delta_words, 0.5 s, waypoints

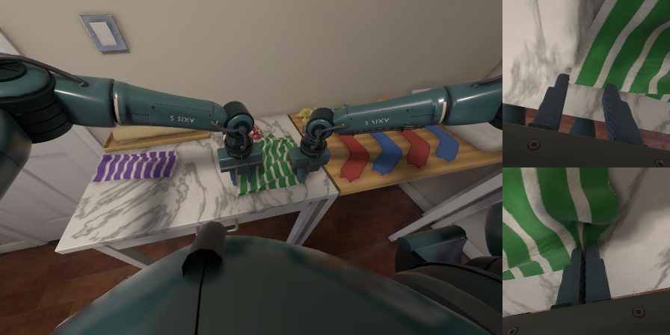R 169 447 351, -1 100 -1, 98 1 20, 3. L -29 410 311, 1 100 0, 97 -1 23, 36. Base. Head -11 49. Camera 1308, 0 75 66, 100 0 0

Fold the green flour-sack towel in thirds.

R right 0 tipaway 0 open 1 L right 8 down 22 away 12 cw 9 B500500500
